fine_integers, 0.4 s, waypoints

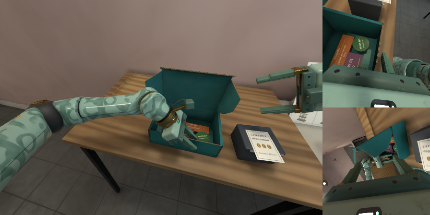R 566 -196 229, 11 87 -48, -16 -46 -87, 92. L 476 -26 63, -2 -71 -70, -100 2 0, 30. Base. Head 14 42. Camera 203 20 455, 72 18 -67, 24 -97 0
56614,-19641,22879,-20548,2347,-167,9194,47555,-2568,6337,17404,-17682,7204,2975,0,0,0,2448,7346

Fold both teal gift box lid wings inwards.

56472,-19790,22774,-20893,2047,-517,5194,47544,-2033,7506,17426,-17680,7225,2975,-5,-1,-4,2460,7359
